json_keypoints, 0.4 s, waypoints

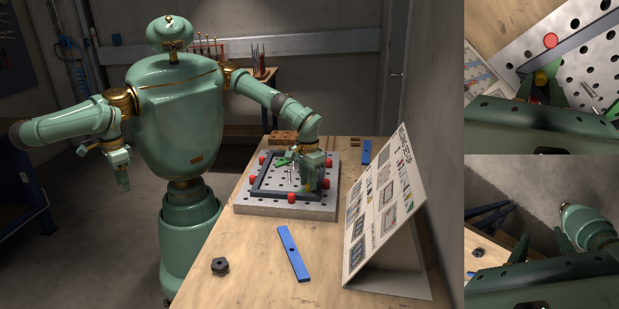R 366 -359 172, 1 0 -100, -100 1 -1, 50. L 646 136 81, 1 0 -100, -99 11 -1, 34. Base. Camera 1358 -591 674, -77 49 -42, 57 81 -10
{"right": {"points": [364.7, -359.3, 291.6, 400.6, -359.6, 172.0, 330.8, -358.9, 171.3]}, "left": {"points": [644.7, 135.8, 200.8, 618.8, 139.1, 80.6, 672.4, 133.3, 81.0]}, "base": [0.0, 0.0, 0.000]}

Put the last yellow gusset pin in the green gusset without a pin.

{"right": {"points": [364.4, -359.3, 291.8, 400.4, -359.6, 172.2, 330.6, -358.9, 171.5]}, "left": {"points": [590.8, 192.1, 229.7, 558.8, 196.0, 109.8, 622.4, 189.1, 109.7]}}
